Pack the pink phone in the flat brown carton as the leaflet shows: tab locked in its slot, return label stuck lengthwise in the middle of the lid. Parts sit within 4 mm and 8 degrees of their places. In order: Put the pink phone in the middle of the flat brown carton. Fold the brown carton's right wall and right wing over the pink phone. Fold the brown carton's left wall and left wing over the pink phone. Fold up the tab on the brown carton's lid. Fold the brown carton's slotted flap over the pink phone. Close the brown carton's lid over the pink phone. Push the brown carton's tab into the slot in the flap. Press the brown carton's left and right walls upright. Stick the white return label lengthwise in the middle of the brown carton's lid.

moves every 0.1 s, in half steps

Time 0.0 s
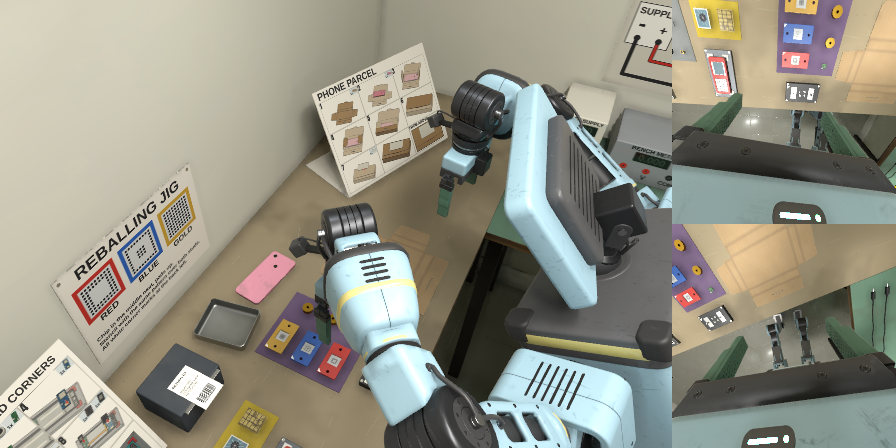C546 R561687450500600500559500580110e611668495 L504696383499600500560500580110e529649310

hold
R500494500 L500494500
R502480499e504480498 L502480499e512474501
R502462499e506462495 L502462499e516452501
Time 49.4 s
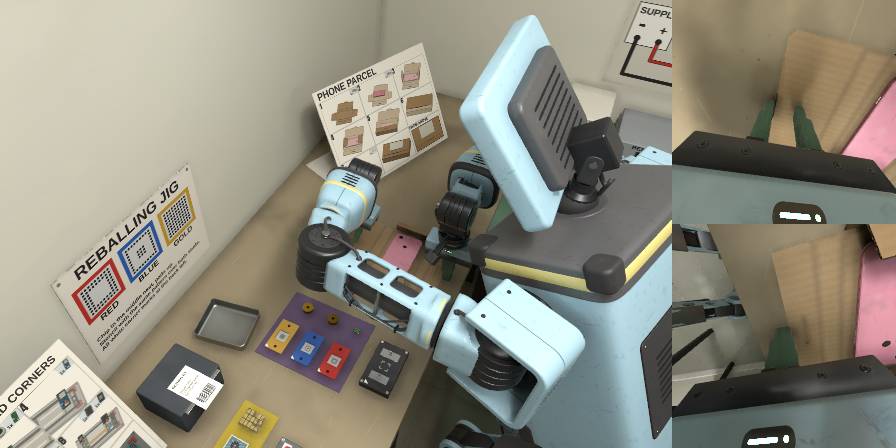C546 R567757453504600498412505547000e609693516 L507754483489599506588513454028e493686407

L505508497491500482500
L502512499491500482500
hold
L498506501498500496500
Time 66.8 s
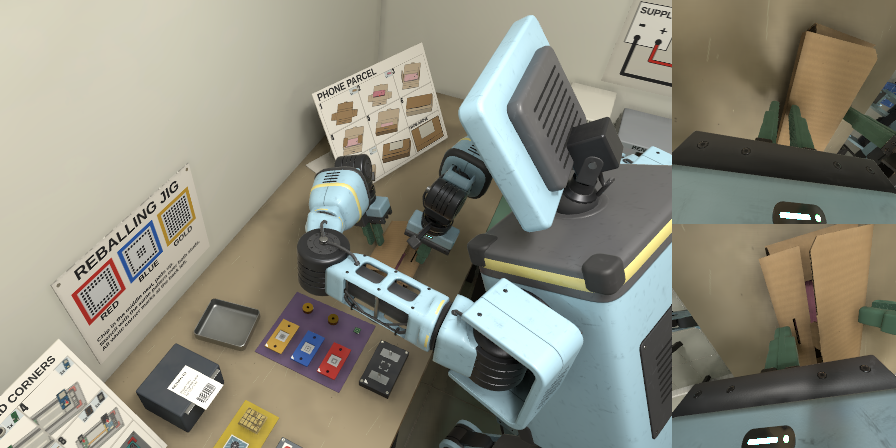C546 R551751461488599507413486546000e608686515 L525750474529594485584467457015e494690408

L511504495497502495500
hold
hold
R497514504 L500500500500500500507
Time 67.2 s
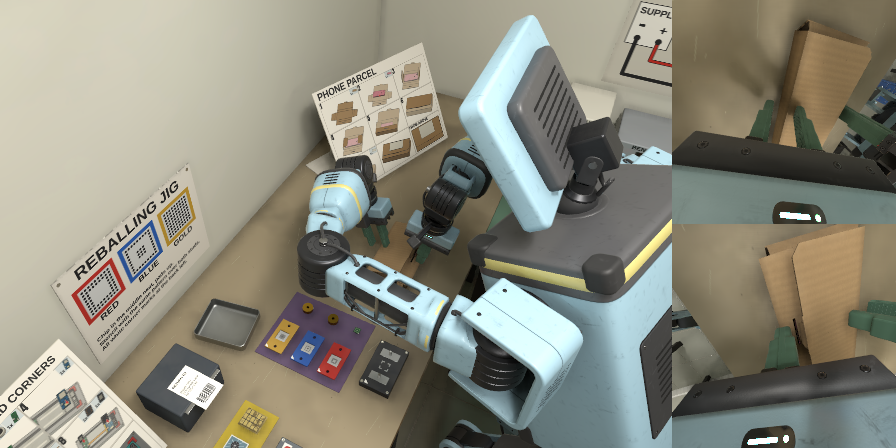C546 R551751461488599507413486546000e608686515 L526750474531593483583464457029e494690408

L509498495
R496514505 L520494490500500500509
L521494489
R496514505 L520494490
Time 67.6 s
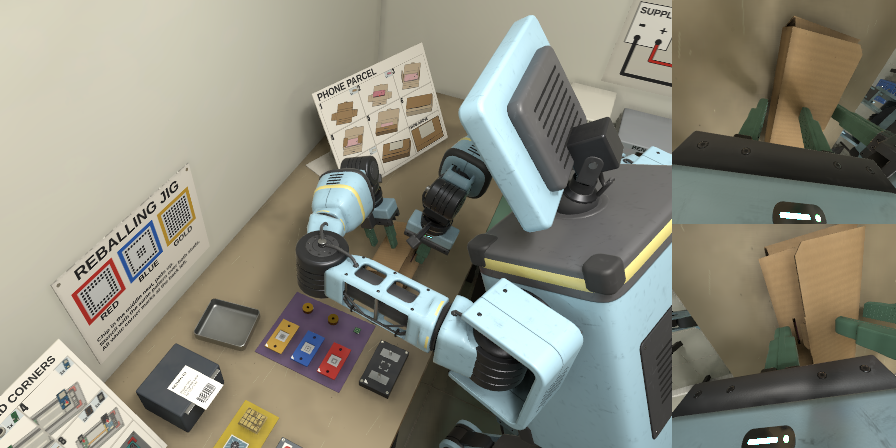C546 R550751461488599506413486546000e608686515 L529749472531594484583465456045e493690407

L512496494
L505498497
hold
hold
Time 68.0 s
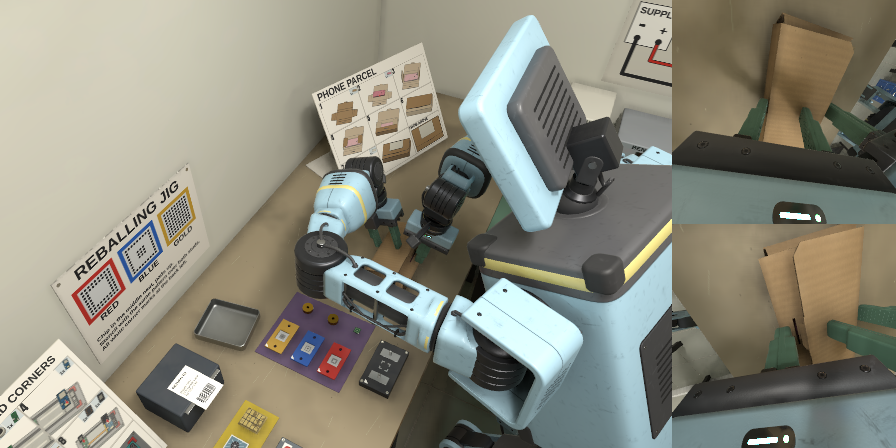C546 R550751462488599506413486546000e607686515 L532748471531594484583465457045e493690407

hold
R496514505 L500502500
R494514505 L500504500
L500506500
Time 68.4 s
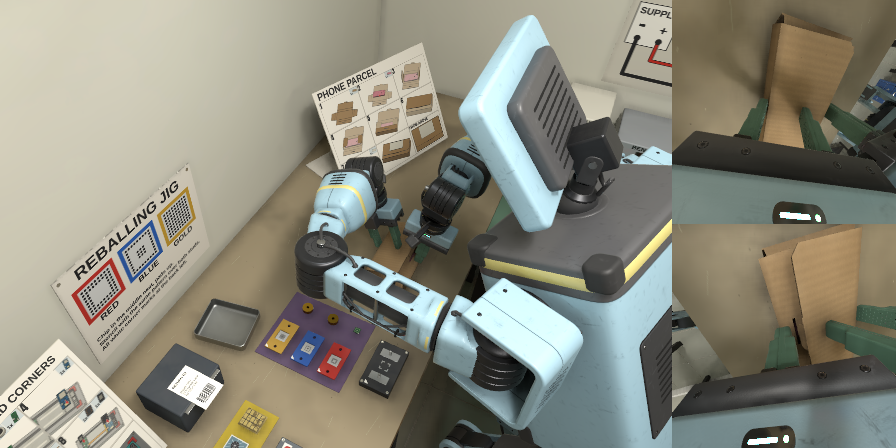C546 R550750462488599507413486546000e607686515 L532748471531594484583465457045e493690407

L500510500
L500510500
L500510500
R501514502 L498508501
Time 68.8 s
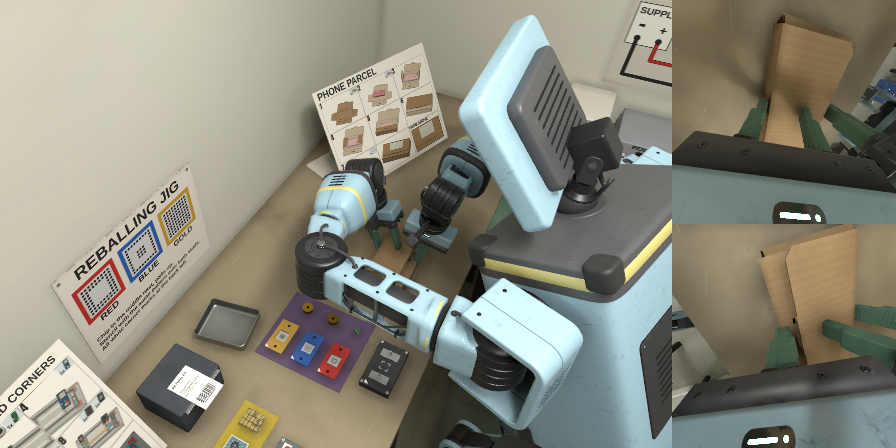C546 R549750462487599507413486546000e607686515 L532749471531594484583465457045e493690407

R503514501 L498508501
R504514500
R504514500 L500504500
R504514500 L500506500
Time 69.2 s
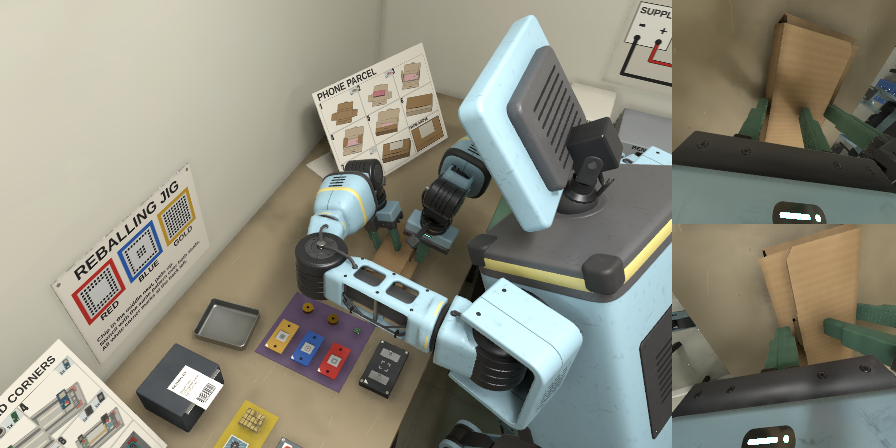C546 R550750462487599507413486547000e608686515 L532750471531594484583465457045e493691407

hold
R499514503 L500506500
R497514504
R496514505
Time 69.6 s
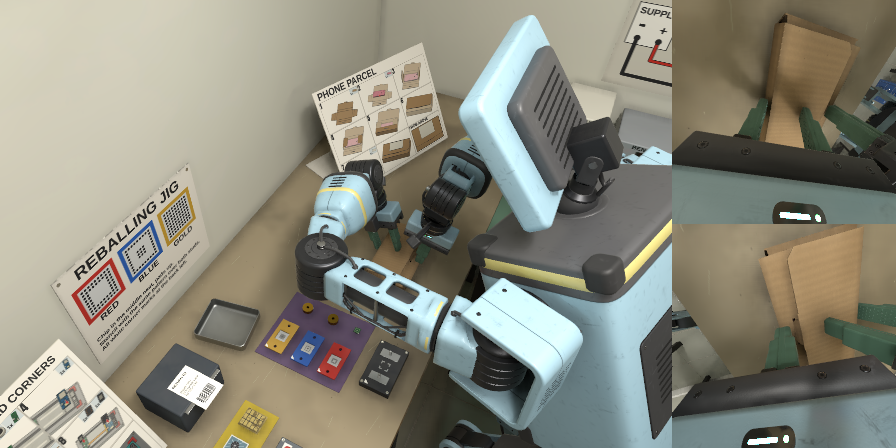C546 R550751462487599507413486547000e608686515 L532750471531594484583465457045e493691407

R492514506 L500504500
R492514506
R492514506 L500502500
hold
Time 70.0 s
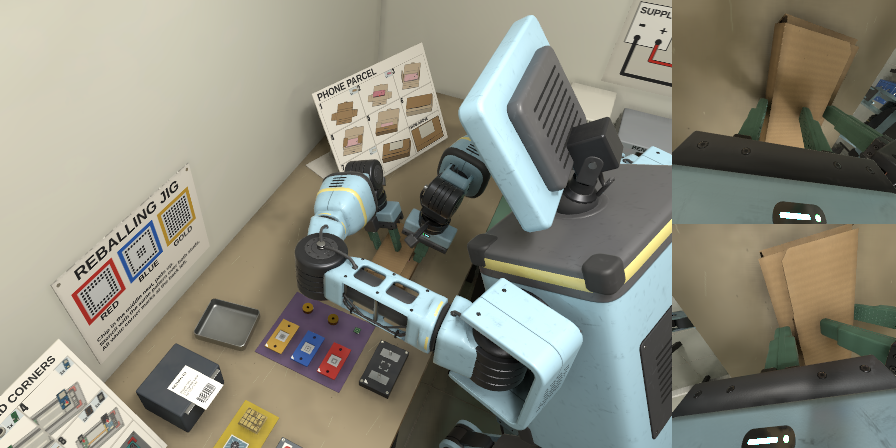C546 R549750462488599507413486547000e607686515 L532750471531594484583465457045e493691407

L500504500
R499514503 L500506500
L500508500
hold
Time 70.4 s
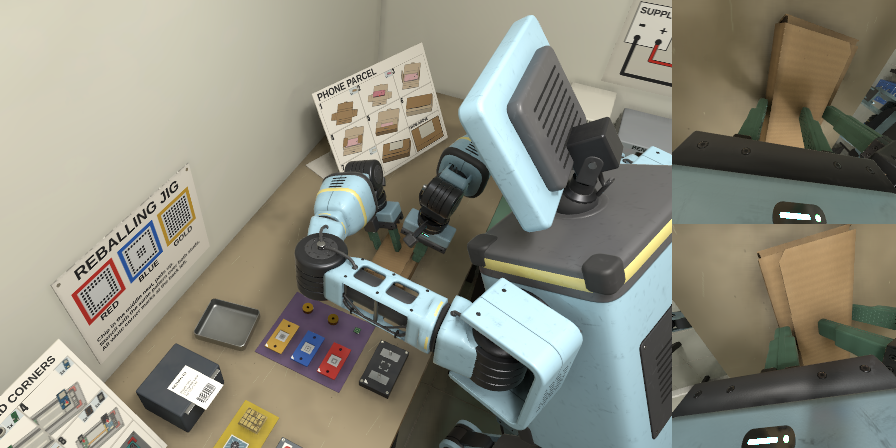C546 R549750462487599507413486547000e607686515 L532751471531594484583465457046e493691407

hold
L500506500
hold
hold
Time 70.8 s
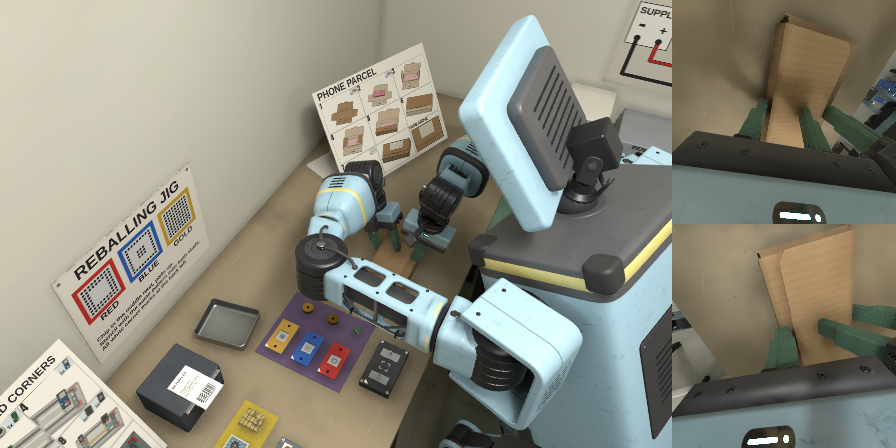C546 R549750462487599507413486547000e607686515 L531751471531594484583465457045e493691407

L502508499
L502512499
L502514499
L502516499
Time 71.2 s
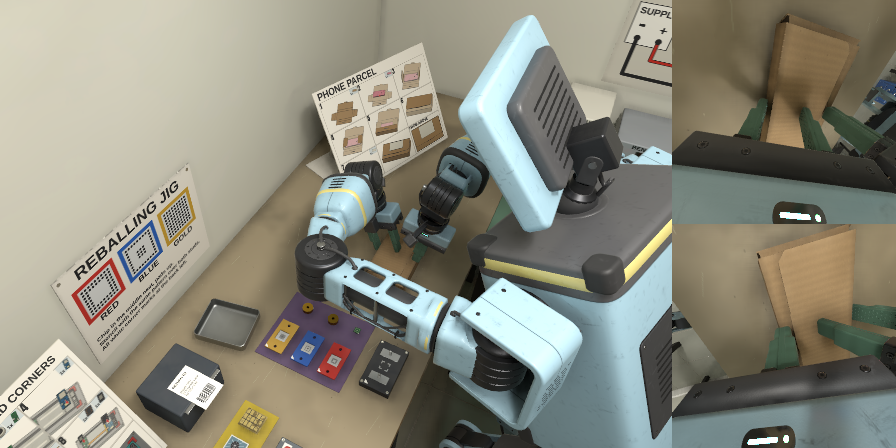C546 R549750462487599507413486547000e607686515 L531751471532594484583465457046e493692407

L502516499
L502514499
L500506500
L498498501e500490500
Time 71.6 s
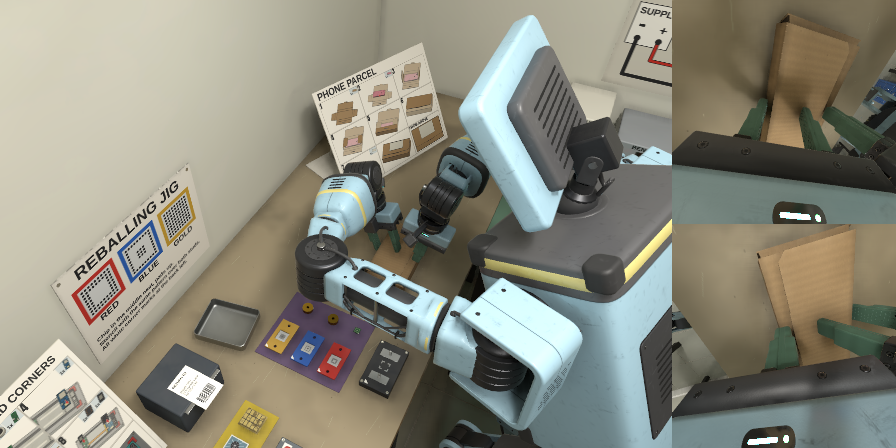C546 R549750462487599507413486547000e607686515 L532751471532593483583464457046e493692407

L498488501
R501514502 L500480500
L500486500
L500494500
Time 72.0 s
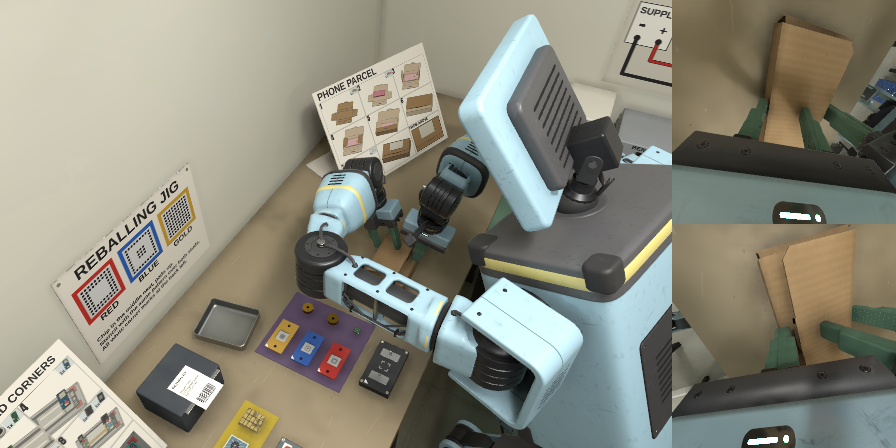C546 R548750462487599507413486547000e607686515 L531748471531593484583464457045e493690407

hold
hold
hold
hold
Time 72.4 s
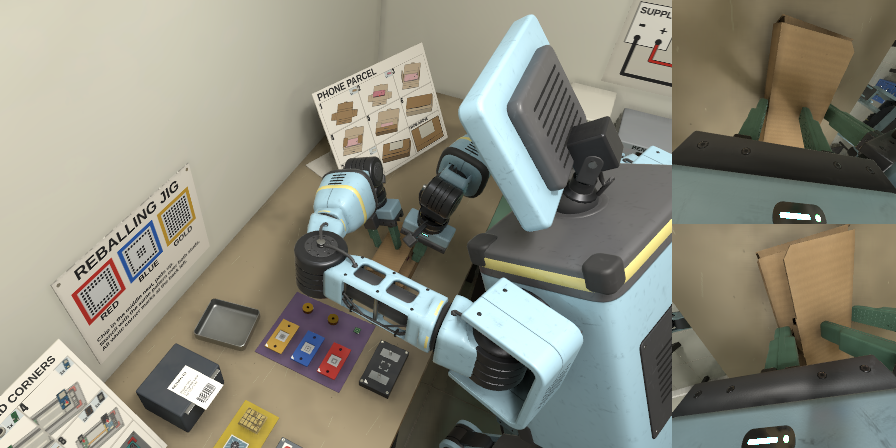C546 R548750462487599507413485547000e607686515 L531748471531594484583465457045e493689406

R504514500 L500502500
R508514498 L500504500
L500506500
L500508500
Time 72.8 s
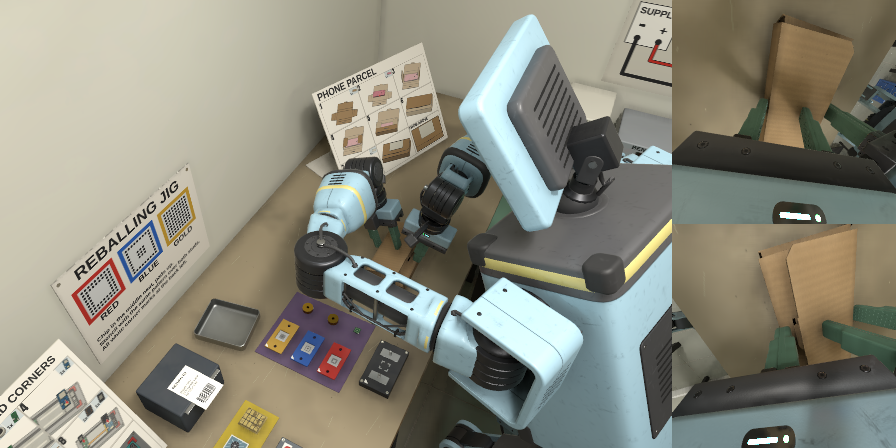C546 R549750462487599507413485547000e607686515 L531749471531594484583465457045e493690406

L500508500
hold
hold
hold
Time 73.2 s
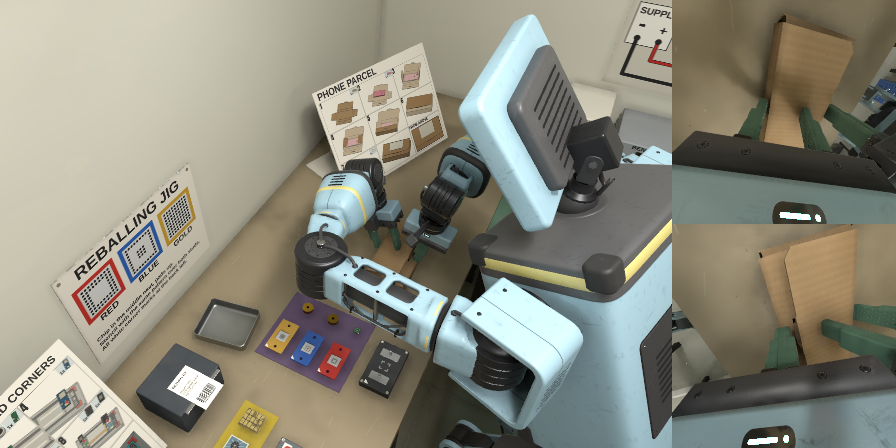C546 R549750462487599507413485547000e607686515 L531749471531594484583465457045e493690406

L500504500
L500506500
R504514500
R506514499
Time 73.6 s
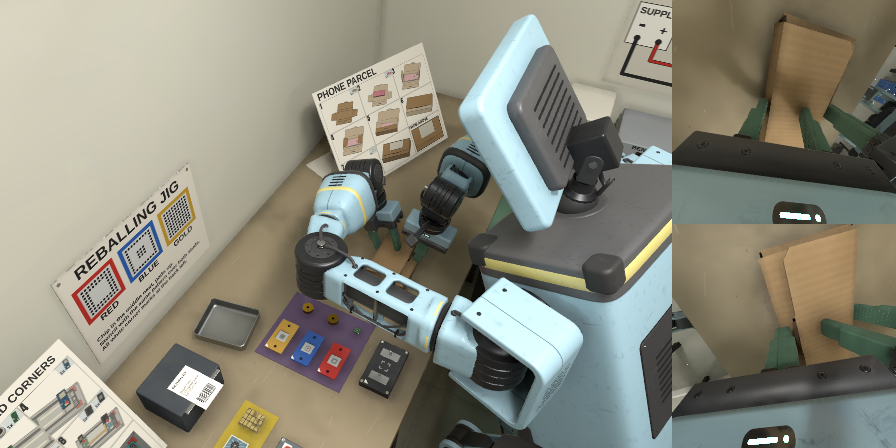C546 R549750462487599507413485547000e607686515 L531750471531594484583465457045e493690406

R506514499 L500506500
R506514499
L500506500
R503514501
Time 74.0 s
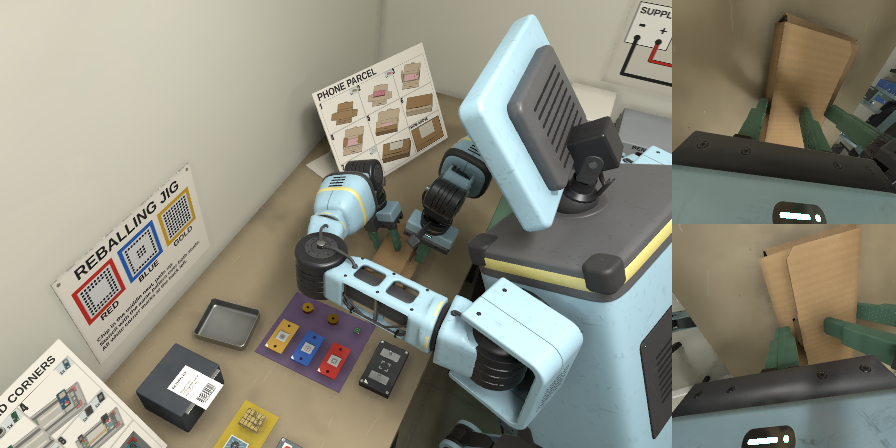C546 R550750462487599507413485547000e608686515 L532750471531594484583465457045e493691406

R501514502 L500506500
R499514503
R496514505
hold
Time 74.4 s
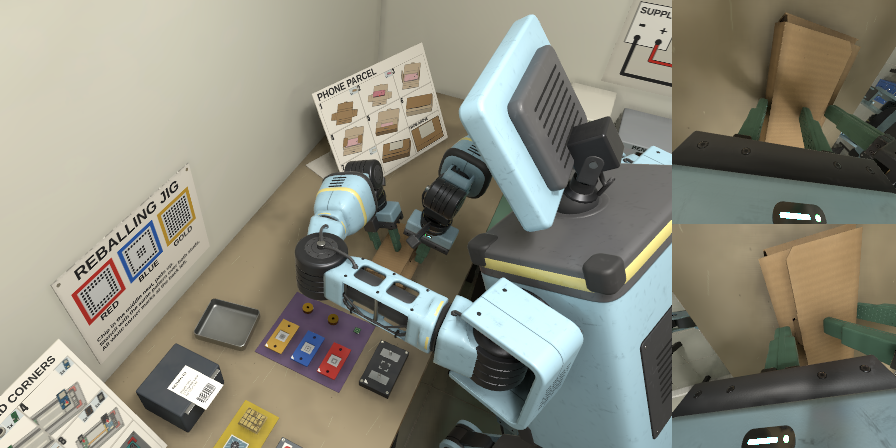C546 R550750462487599507413486547000e608686515 L532750471531594484583465457046e493691406

hold
hold
R499514503
hold
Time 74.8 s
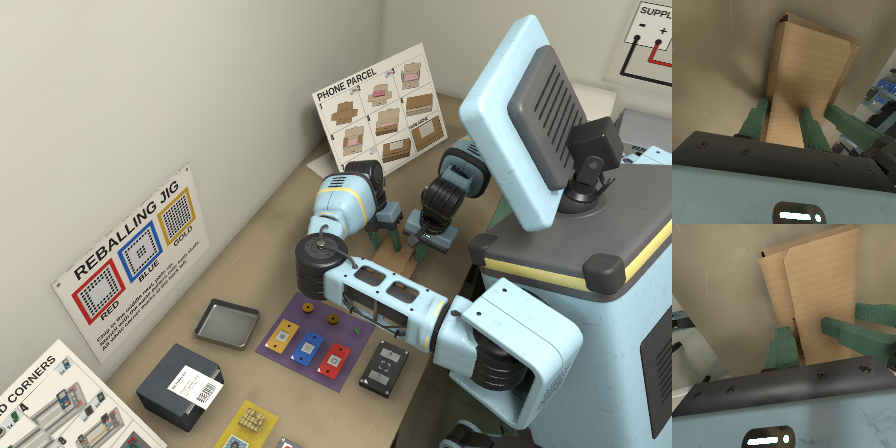C546 R550750462487599507413486547000e607686515 L532751471531594484583465457045e493691406

hold
hold
hold
R499514503 L500506500
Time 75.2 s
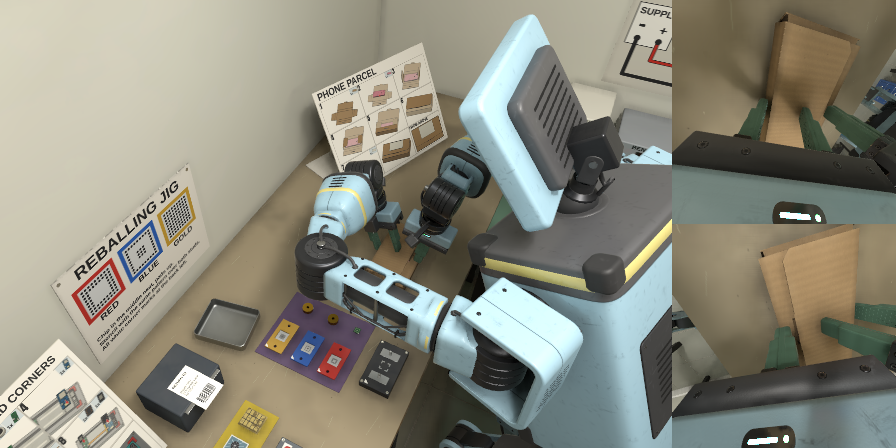C546 R549750462487599507413486547000e607686515 L532751471531594484583465457045e493691406

R497514504
L500510500
L502512499
L502512499
